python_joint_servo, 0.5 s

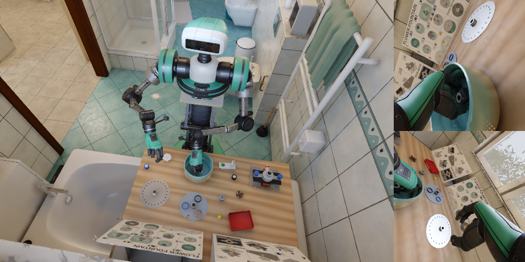R joints 25 46 -19 124 43 -69 -2, 504 -184 206, 33 -8 -94, 75 62 21, 38, tips 15 20 124, 24 73 125, 6 73 125, -10 40 66, -21 39 60. L joints 30 17 -57 106 -9 -91 38, 452 37 33, 7 33 -94, -98 19 -1, 29, tips 15 -23 124, 23 -67 125, 6 -67 125, -10 -43 56, -22 -42 51. Torso joints 296. Base. Camera 1046 75 1220, -59 -6 -81, -14 99 3
right.servo_j([0.445, 0.805, -0.332, 2.172, 0.746, -1.204, -0.039])
right.gripper.move(0.038)
right.move_thumb(0.015, 0.020, 0.124)
right.move_index(0.024, 0.073, 0.125)
right.move_middle(0.006, 0.073, 0.125)
right.move_ring(-0.010, 0.040, 0.066)
right.move_little(-0.021, 0.039, 0.060)
left.servo_j([0.515, 0.295, -0.994, 1.841, -0.154, -1.581, 0.672])
left.gripper.move(0.029)
left.move_thumb(0.015, -0.023, 0.124)
left.move_index(0.023, -0.067, 0.125)
left.move_middle(0.006, -0.067, 0.125)
left.move_ring(-0.010, -0.043, 0.056)
left.move_little(-0.022, -0.042, 0.051)
torso.move(0.296)
base.move(0.000, 0.000, 0.000)

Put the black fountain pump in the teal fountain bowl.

right.move_thumb(0.015, 0.021, 0.124)
right.move_index(0.024, 0.072, 0.126)
right.move_middle(0.006, 0.074, 0.125)
right.move_ring(-0.010, 0.040, 0.067)
right.move_little(-0.021, 0.039, 0.059)
left.servo_j([0.515, 0.295, -0.993, 1.841, -0.154, -1.580, 0.672])
left.gripper.move(0.036)
left.move_thumb(0.015, -0.019, 0.124)
left.move_index(0.023, -0.071, 0.126)
left.move_middle(0.006, -0.070, 0.126)
left.move_little(-0.021, -0.041, 0.051)
